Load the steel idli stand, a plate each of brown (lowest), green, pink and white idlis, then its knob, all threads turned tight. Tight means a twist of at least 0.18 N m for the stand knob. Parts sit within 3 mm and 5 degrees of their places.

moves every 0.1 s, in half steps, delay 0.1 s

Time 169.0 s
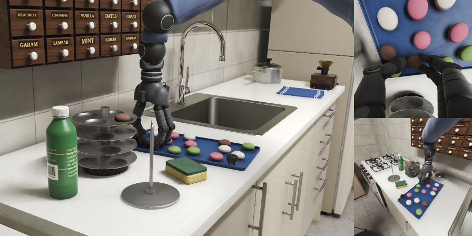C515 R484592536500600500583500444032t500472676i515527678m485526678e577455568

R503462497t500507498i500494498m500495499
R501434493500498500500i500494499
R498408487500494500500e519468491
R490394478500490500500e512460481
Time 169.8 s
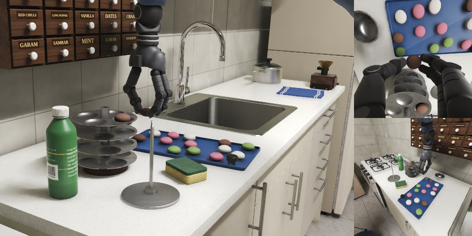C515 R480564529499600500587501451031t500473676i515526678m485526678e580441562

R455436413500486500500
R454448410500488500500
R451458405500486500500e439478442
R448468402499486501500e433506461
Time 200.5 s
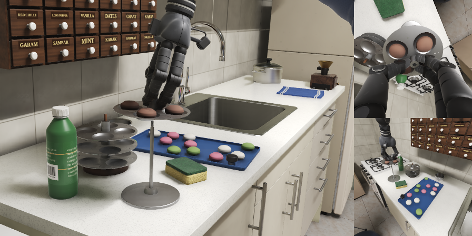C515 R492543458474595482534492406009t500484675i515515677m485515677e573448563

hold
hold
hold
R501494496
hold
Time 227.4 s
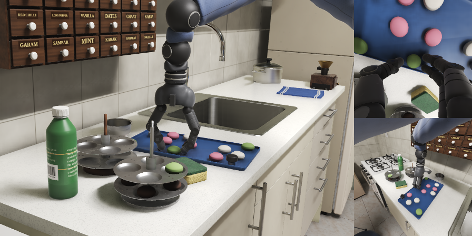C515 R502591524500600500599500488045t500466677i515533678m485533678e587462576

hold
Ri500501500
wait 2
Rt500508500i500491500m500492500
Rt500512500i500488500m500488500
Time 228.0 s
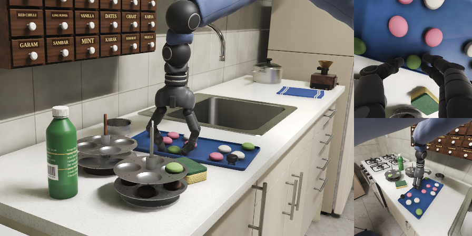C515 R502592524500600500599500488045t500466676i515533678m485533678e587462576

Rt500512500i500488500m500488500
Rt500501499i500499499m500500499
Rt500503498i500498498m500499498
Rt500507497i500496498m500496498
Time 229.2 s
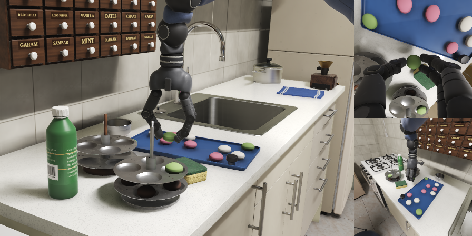C515 R498577507500600501599500488030t500473676i515526678m485526678e581451568

R482476389e432464441
R480478388499498501500e432470441
R482482389e433478442
R482486395
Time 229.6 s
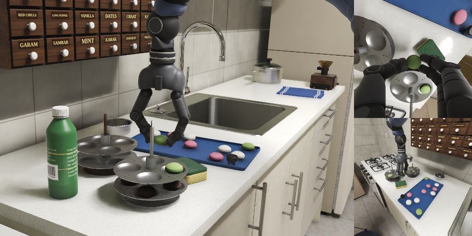C515 R494572484500600501599500489030t500473676i515526678m485526678e566442555

R485500416
R490514445
R497522473
R501522490
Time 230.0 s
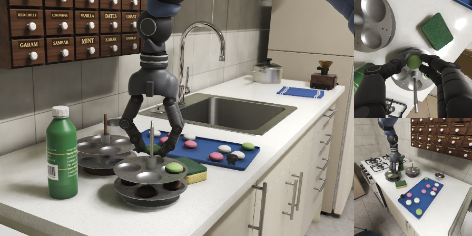C515 R491574469500600501599500489030t500473676i515526678m485526678e554438544

R503516497
hold
hold
hold
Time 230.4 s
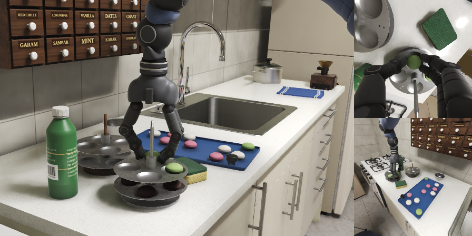C515 R491577468500600500599500489030t500473676i515526678m485526678e552440543

hold
Rt500503499i500497499m500497499
Rt500499500i500499500m500499500
Rt500499500i500502500m500502500
Rt500498500i500503500m500503500
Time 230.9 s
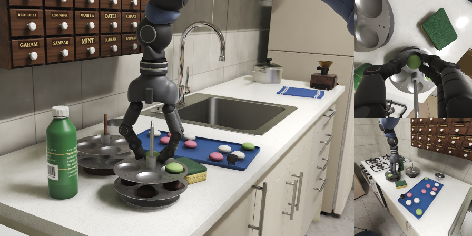C515 R490577468500600500599500489032t500472676i515526678m485526678e552440544

Rt500497500i500504500m500505500
Rt500496500i500504500
Rm500503500
Rt500499500i500502500
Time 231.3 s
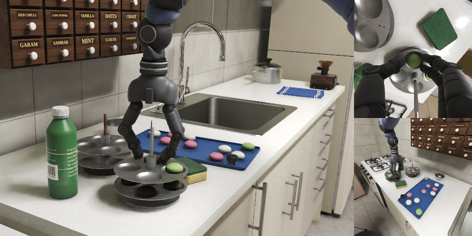C515 R490577468500600500599500489039t500469676i515530678m485530678e552440544

R501486499
R500464500
R494450522e529490516
R483454557e538502532
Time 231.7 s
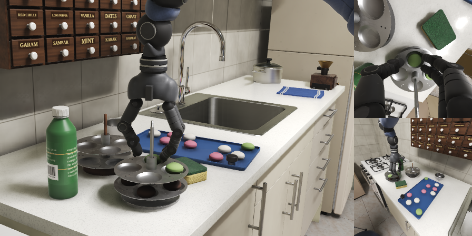C515 R490574469499600500599501489042t500468676i515532678m485531678e554438544

R473468589t500499500e543512542
R468480604e542516540
R466488606e534520537
R467498605e527522533
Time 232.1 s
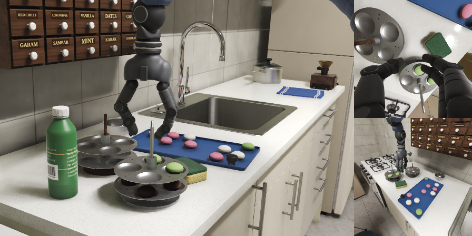C515 R485567485500600499599500489042t500467676i515532678m485531678e563439551

R467508605e520524529
R468516604e513528528
R467526602e505532524
R468536601e500534521
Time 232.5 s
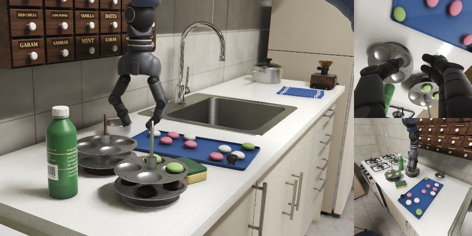C515 R478568507500600499599500489043t500467676i515532678m485531678e569443558

R471544598e494536519
R472548593e491534516
R478548578e486534512
R486544555e483534509
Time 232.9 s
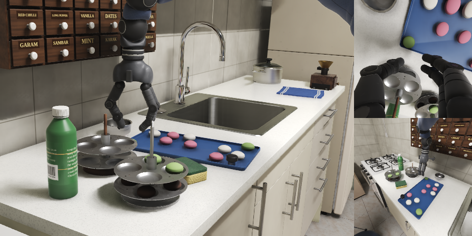C515 R472577528500600499599500489043t500467676i515532678m485531678e569450562

R492532530
hold
hold
R503496497
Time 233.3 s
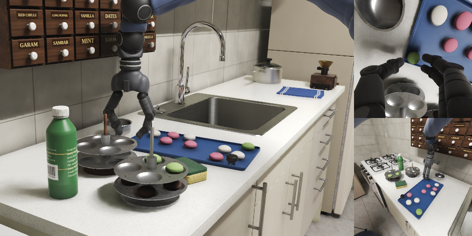C515 R469585537500600499599500489043t500467676i515532678m485531678e567454563

hold
R506504497
R513514495
R514520496
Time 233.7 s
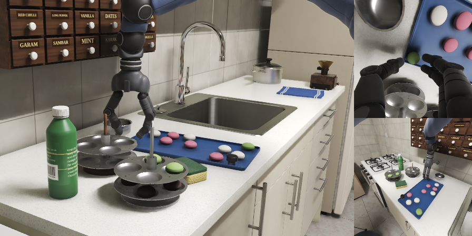C515 R469585536499600500599500489043t500467676i515532678m485531678e567454563

R510518498
R511512497
R521504495
R532498494
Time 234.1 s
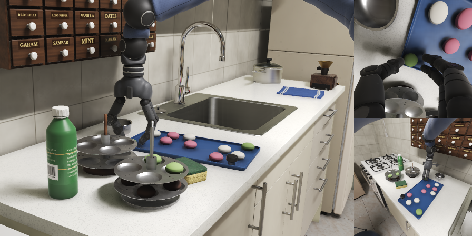C515 R471589536500600500599500489043t500467676i515532678m485531678e568456564

R537496495
R528496496
hold
R497500497
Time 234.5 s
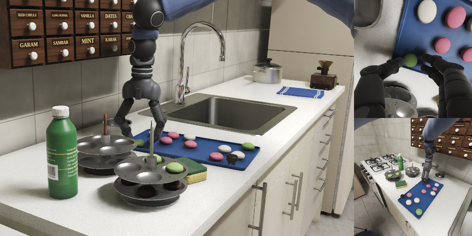C515 R477589535499600500599501489043t500467676i515532678m485531678e573456567

R484504499
R484508499
R493510499
R501508499
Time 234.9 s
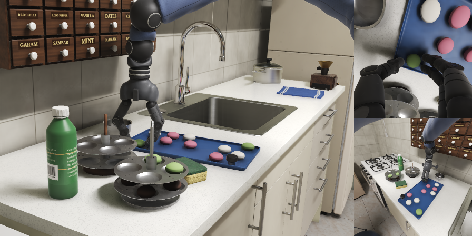C515 R475591536500600500599500489043t500467676i515532678m485531678e570456566

hold
hold
hold
Rt500504500i500496500m500496500
Rt500511500i500488500m500489500
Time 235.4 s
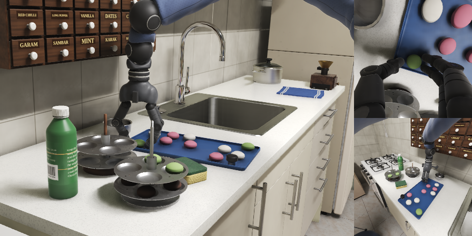C515 R475592536500600500599500489042t500467676i515531678m485531678e570457566

Rt500511500m500489500
Rt500501500i500499500m500499500
Rt500503498i500499499m500500499
Rt500507497i500497498m500497498
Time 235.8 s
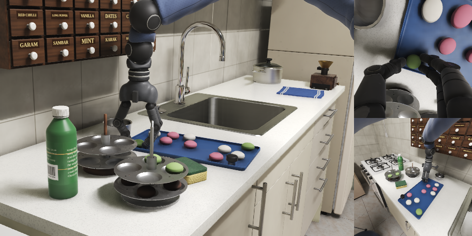C515 R475592536500600500599500489031t500472677i515526679m485525679e570457566

R501496499
R503476497t500508498i500494499m500495499
R504452493t500507498e508490500
R507428471e511478494
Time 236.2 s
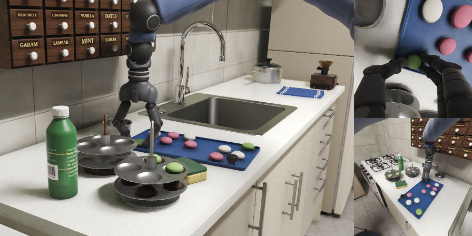C515 R475591536500600500599500489031t500473676i515526678m485526678e570456566

R512416448m500494498e508466485
R515416427e502460477
R514420416e496460475
R517428410e493464472
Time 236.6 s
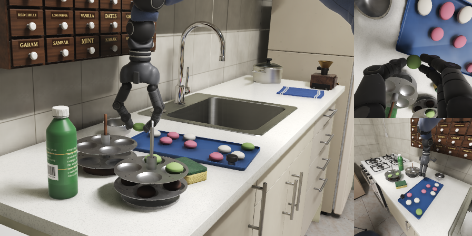C515 R477575527499600500599501489030t500473676i515526678m485525678e573449563

R518430408e491464471
R518434408e490464469
R517434407e487462467
R518434403e486464465
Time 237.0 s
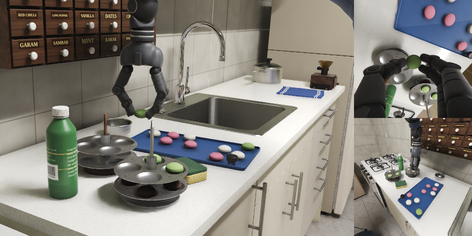C515 R480561508499600500599501489030t500473676i515526678m485525678e573440557

R517434404499498499500e487464464
R519438404e487464461
R519440404e485466460
R519442401e484466458
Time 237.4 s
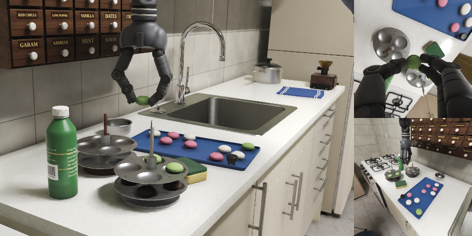C515 R483548489499600500600501490030t500473676i515526678m485525678e570431549

R518446400e484468455
R519452396e479470454
R520460394499500499500e472478456
R520484394e450508471
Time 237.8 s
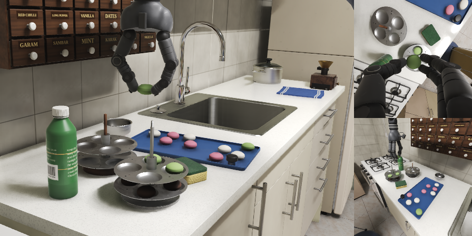C515 R487537468499600501600501490030t500473676i515526678m485525678e567422539

R518516400e439526478
R515556424e435534482
R510586447e438540487
R508604467e439550496
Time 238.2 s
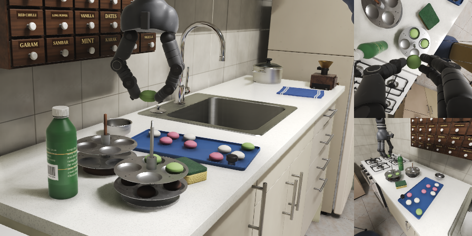C515 R490540449500600501600500490030t500473676i515526678m485525678e556424531

R506608481e443556500
R504604490e449556505
R504596496e455554505
R504574498e465544506
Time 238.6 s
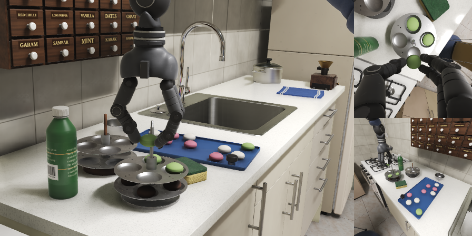C515 R491562444501600500600499490030t500473676i515526678m485525678e544433530

R503552500e475534507
R503534497e482526505
R503524497
hold
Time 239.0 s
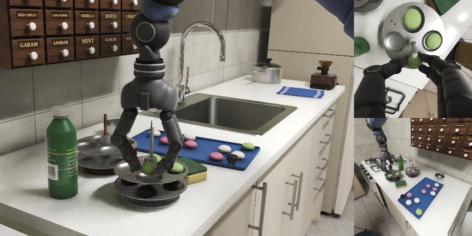C515 R491575444500600500599500490030t500473676i515526678m485525678e538440530

hold
Ri500493498m500495499
hold
Rt500505499i500495498m500496499
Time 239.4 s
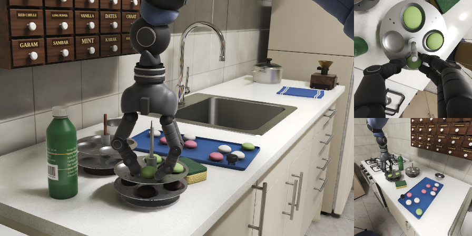C515 R491577444500600500600500490030t500473676i515526678m485525678e537441530

Rt500502500i500498500m500499500
Rt500499500i500501500m500501500
Rt500498500i500502500m500502500
Rt500497500i500504500m500503500
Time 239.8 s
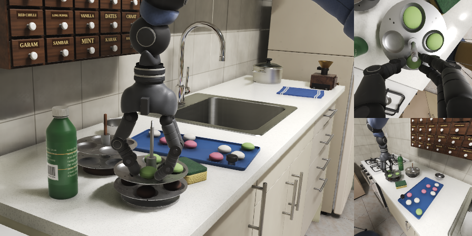C515 R491577444500600500600500490032t500472677i515526678m485526678e537441530

Rt500496500i500504500m500504500
hold
Ri500503500
R501496499i500502500
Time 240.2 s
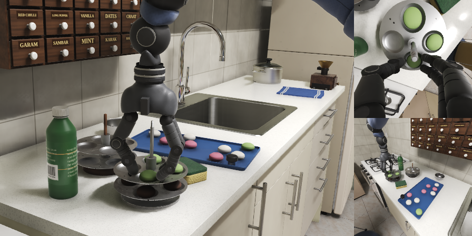C515 R491577444500600500600500490040t500468676i515530678m485530678e537441530

R501476499
R502456504500498500500
R505446534500492500500m500501500
R508454569501484501500e559494557
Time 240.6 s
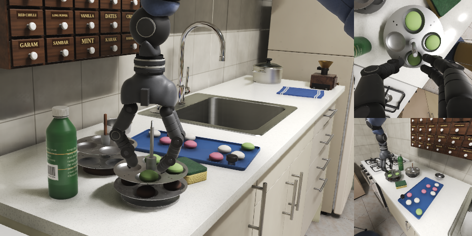C515 R491571445500600500600500491042t500467676i515532678m485531678e540438530

R508470596500474500500e567508572
R508490607500466500500e566518573
R507502609501464499500t500499500e563522571
R508506607503464500500e561526566
